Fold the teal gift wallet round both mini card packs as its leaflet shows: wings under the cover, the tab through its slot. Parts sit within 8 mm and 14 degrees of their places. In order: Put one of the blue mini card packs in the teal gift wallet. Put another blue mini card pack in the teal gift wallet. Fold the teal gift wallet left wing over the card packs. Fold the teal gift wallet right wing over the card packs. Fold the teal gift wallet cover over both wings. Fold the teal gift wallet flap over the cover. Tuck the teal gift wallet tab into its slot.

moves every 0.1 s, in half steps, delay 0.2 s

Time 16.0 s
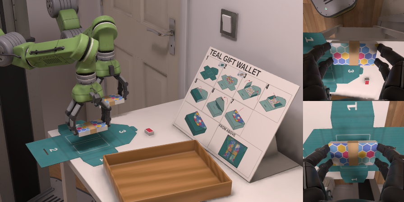C524 R454665582500600500414500450093t518445647i518554647m482554647r482445647e386613617 L465665634500600500587500549093t518556647i518447647m482447647r482556647e428630696

R497576505
R499552502
R499528502
hold
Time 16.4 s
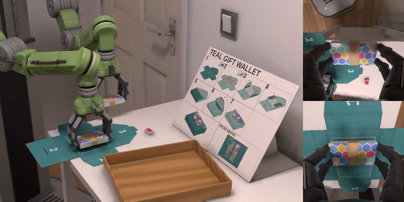C524 R454677582500600500414500450093t518445647i518554647m482554647r482445647e386617617 L465665634500600500587500549093t518556647i518447647m482447647r482556647e428630696

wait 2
Rt500507501i500488501m500489501r500514501
Rt500502500i500496500m500496500r500505500
Rt500499500i500501500m500501500r500499500
Rt500499500i500501500m500501500r500499500
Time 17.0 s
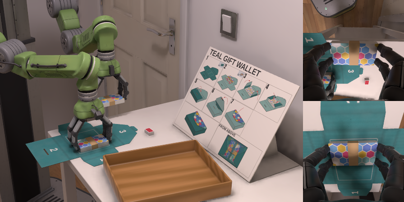C524 R455679582500600500414501450094t518445647i518554647m482555647r482445647e386619617 L465665635500600500587500549093t518556647i518447647m482447647r482556647e428630696

Rt500498500i500502500m500502500r500498500
Rt500498500i500502500m500502500r500498500
Rt500494500i500506500m500505500r500494500
Rt500495500m500505500r500495500
Rr500497500
Rr500499500
R498494501
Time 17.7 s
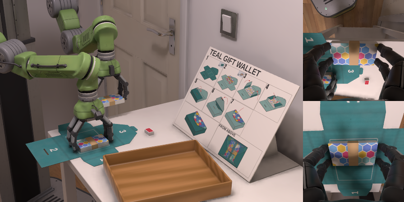C524 R455679582500600500414500450108t518438647i518561647m482561647r482438647e386619617 L465665635500600500587500549093t518556647i518447647m482447647r482556647e428630696

R498464501
R494436495
R482430472
R464444446t500498500i500503500m500504500r500497500 L496498499
R451466423t500497500i500504500 L488502481
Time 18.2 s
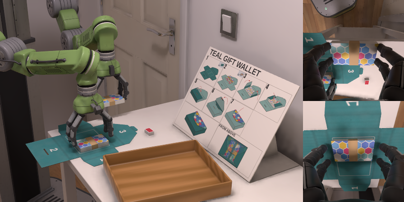C524 R454673582501600500414501450108t518437647i518562647m482561647r482438647e385616617 L465665634500600500587500549093t518556647i518447647m482447647r482556647e428630696

R444486414i500503500r500497500 L477506457e504500472
R443496410501502502500 L466512433e507496459
R443498412 L456514421e505490451
R451498425 L453514416498498501500e503486445
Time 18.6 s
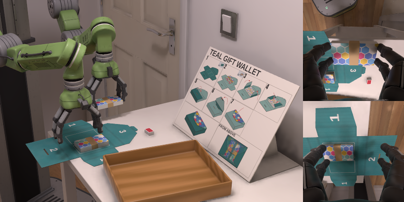C524 R446665568501600500414501450115t518435647i518565647m482565647r482435647e384613613 L463665630500600500587500549093t518556647i518447647m482447647r482556647e428630694

R461496443 L452512414e502488441
R479496471 L455514415e501490439
R491498492e501500496 L456514419e501494437
L462510434
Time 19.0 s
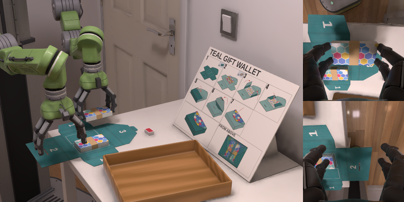C524 R436665552500600501413501450115t518434647i518565647m482565647r482434647e383611607 L454669613500600501587499550093t518556647i518447647m482447647r482556647e429628683

R499498504498500501500 L472506452
L484500473
hold
R501498502
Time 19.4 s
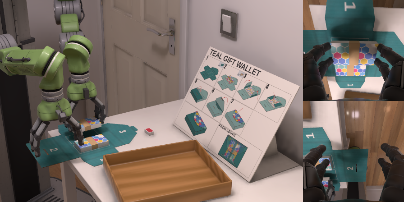C524 R435665550500600500413500450115t518434647i518565647m482565647r482434647e382611607 L446671599500600501587499550093t518556647i518447647m482447647r482556647e429626672

L501498504
hold
hold
R501498504 L501500502
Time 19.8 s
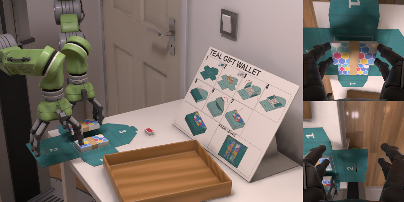C524 R435665550500600500413500450115t518434647i518565647m482565647r482434647e382611607 L446671597500600500587500550093t518556647i518447647m482447647r482556647e429626671

L501500504
hold
hold
hold
